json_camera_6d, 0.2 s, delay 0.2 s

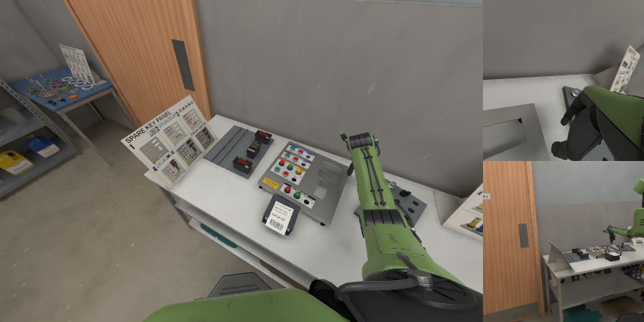R 513 55 728, -4 68 73, 100 -4 9, 18, tips 15 24 124, 15 70 126, 6 43 74, -10 40 66. Base. Camera 702, 0 -65 -76
{"arm": {"position": [0.513, 0.055, 0.728], "rotation": [-0.090, -0.734, 0.673, 0.995, -0.041, 0.088], "gripper": 0.018, "thumb": [0.015, 0.024, 0.124], "index": [0.015, 0.070, 0.126], "middle": [0.006, 0.043, 0.074], "ring": [-0.010, 0.040, 0.066]}, "base": [0.000, 0.000, 0.000]}

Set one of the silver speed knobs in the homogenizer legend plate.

{"arm": {"position": [0.577, 0.082, 0.709], "rotation": [0.208, -0.731, 0.650, 0.978, 0.171, -0.121], "gripper": 0.018, "thumb": [0.015, 0.023, 0.124], "index": [0.015, 0.070, 0.126], "middle": [0.006, 0.044, 0.074], "ring": [-0.010, 0.040, 0.067]}, "base": [0.000, 0.000, 0.000]}
